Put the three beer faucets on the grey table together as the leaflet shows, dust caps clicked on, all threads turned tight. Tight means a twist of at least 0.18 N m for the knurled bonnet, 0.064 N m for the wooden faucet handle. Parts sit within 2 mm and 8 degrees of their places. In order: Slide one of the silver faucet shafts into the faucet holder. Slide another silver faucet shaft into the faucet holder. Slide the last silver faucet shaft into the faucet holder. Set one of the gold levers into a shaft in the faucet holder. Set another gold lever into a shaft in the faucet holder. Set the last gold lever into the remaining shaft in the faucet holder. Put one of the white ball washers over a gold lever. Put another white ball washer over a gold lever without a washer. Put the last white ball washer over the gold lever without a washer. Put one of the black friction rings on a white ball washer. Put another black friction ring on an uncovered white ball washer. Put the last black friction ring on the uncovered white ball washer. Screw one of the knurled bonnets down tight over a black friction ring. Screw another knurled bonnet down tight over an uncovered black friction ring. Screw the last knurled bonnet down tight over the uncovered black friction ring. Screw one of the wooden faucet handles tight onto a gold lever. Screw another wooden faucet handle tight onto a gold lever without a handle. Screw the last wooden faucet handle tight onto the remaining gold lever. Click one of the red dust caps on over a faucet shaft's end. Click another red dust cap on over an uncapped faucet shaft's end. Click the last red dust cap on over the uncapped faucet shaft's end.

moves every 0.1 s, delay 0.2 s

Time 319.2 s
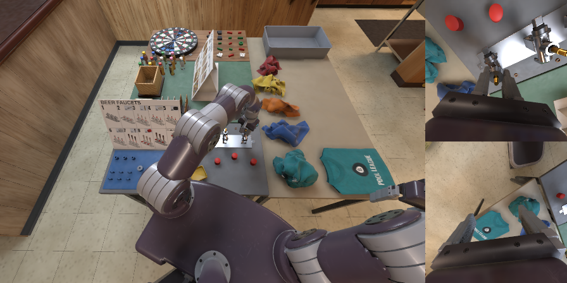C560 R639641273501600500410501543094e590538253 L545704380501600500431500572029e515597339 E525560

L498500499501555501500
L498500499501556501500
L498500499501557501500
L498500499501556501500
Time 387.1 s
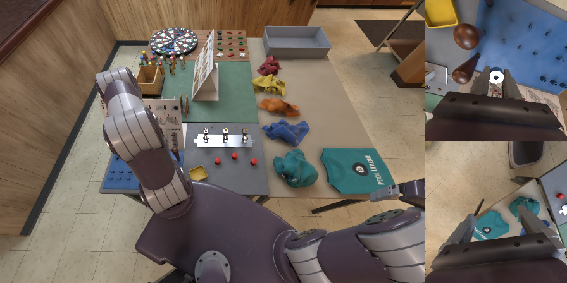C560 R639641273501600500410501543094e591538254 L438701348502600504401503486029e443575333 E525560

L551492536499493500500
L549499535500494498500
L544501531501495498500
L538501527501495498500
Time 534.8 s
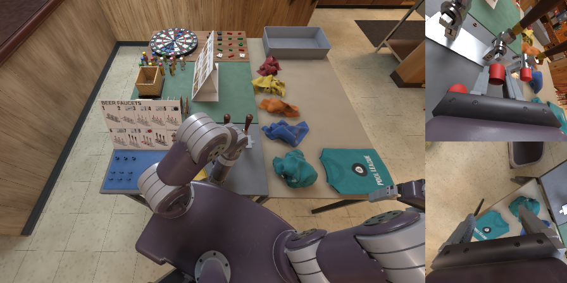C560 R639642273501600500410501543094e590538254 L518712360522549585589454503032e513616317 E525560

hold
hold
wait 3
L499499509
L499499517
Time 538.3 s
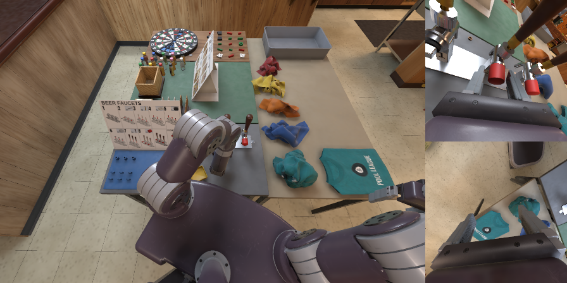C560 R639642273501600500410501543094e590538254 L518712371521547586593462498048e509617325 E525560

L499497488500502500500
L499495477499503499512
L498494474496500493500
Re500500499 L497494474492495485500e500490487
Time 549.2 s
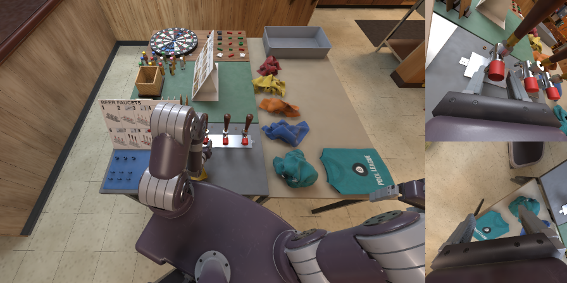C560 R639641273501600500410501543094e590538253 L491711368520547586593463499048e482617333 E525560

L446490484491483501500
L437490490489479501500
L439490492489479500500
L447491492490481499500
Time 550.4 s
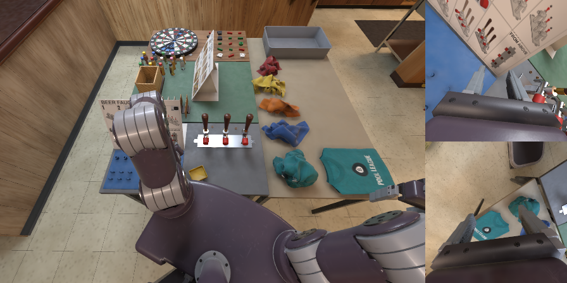C560 R639641273501600500410501543094e591538254 L448703356480569569579470553048e454596333 E525560

hold
hold
hold
hold
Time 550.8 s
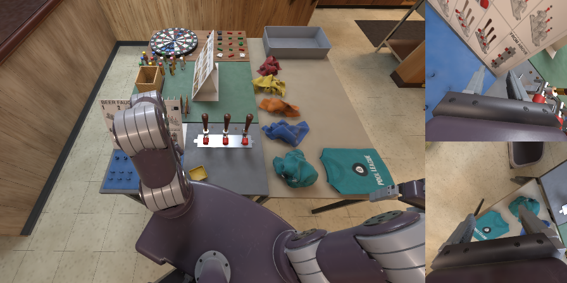C560 R639641273501600500410501543094e590538254 L448703356480569569579470553048e454596333 E525560

hold
hold
hold
hold
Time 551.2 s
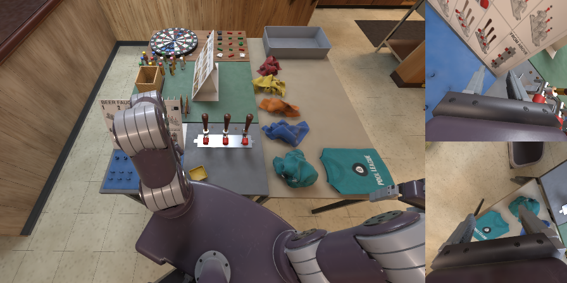C560 R639641273501600500410501543094e591538254 L448703356480569569579470553048e454596333 E525560

done
